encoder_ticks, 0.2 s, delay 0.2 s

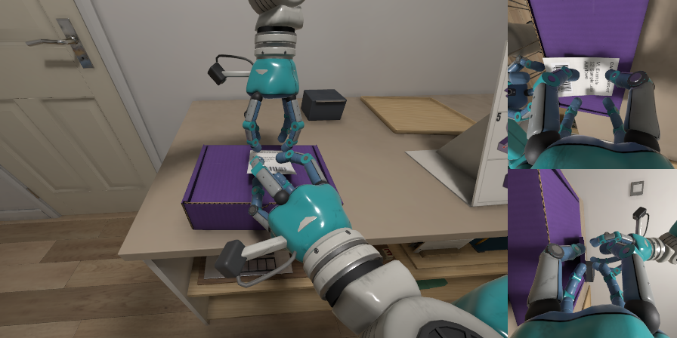R joints 35 27 -94 119 -54 -82 142, 355 -24 128, 93 36 -9, 33 -69 64, 33, tips 0 -23 123, 23 0 123, 0 23 123, -23 0 123. L joints 91 9 -92 58 -69 79 107, 442 -30 126, -23 1 -97, 69 71 -16, 53, tips 0 33 123, 33 0 123, 0 -33 123, -33 0 123. Torso joints 504. Base. Head 0 41. Camera 160 0 305, 75 0 -66, 0 -100 0
2446,2358,984,3407,1431,1111,3659,33,0,-23,123,23,0,123,0,23,123,-23,0,123,3078,2151,996,2704,1259,2942,3261,53,0,33,123,33,0,123,0,-33,123,-33,0,123,504,0,0,2048,2048,2519

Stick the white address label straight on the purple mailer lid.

2446,2358,984,3407,1431,1111,3659,33,0,-23,123,23,0,123,0,23,124,-23,0,124,3057,2138,983,2697,1245,2921,3261,53,0,33,123,33,0,123,0,-33,124,-33,0,123,504,0,0,2048,2049,2519
